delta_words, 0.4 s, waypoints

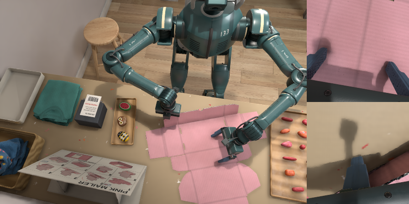R -2 1091 452, 0 100 0, 98 0 -21, 0. L 218 1096 295, -51 86 -8, -16 0 99, 110. Base. Camera 1114, -6 90 44, 100 7 0

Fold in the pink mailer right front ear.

R right 9 near 55 tipaway 0 L down 20 away 2 cw 1 tipright 1 open 1 B500500500
